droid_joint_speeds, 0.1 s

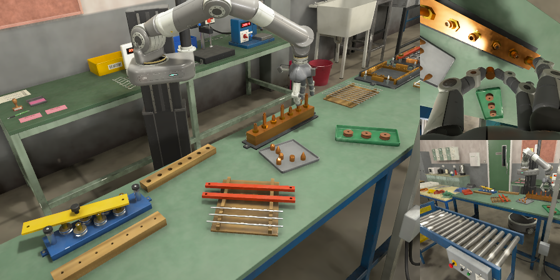R joints -52 63 45 79 -66 66 -56, 181 643 150, -2 2 -100, -82 57 3, 13, tips 0 -19 175, 30 95 176, 0 18 178, -30 95 176. Torso joints 933. Base. Camera 1590 191 801, -87 2 -50, 7 99 -9

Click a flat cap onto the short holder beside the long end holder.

[-0.28, 0.13, 0.10, -0.21, -0.11, 0.15, -0.55, 1.00, 0.000, 0.000, 0.000, 0.000, 0.000, 0.000, 0.000, 0.000, 0.000, 0.000, 0.000, 0.000, 0.021, 0.000, 0.000, 0.00]
